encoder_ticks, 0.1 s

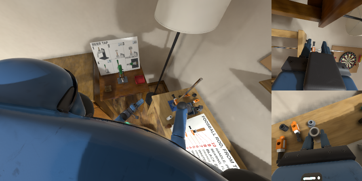R joints -3 0 90 -49 -71 -106, 515 -353 65, 36 -70 -62, -89 -46 0, 26. L joints -5 -22 75 151 -48 -67, 411 106 57, 89 -44 12, -11 5 99, 38. Torso joints 639. Base. Camera 91 26 847, 44 20 -87, 41 -91 0
2014,2046,3075,1488,1240,841,26,1993,1802,2897,3764,1499,1284,38,639,0,0,2048

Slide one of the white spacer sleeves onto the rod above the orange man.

1988,2025,3172,1497,1185,778,0,1993,1802,2897,3764,1498,1284,38,639,0,0,2048
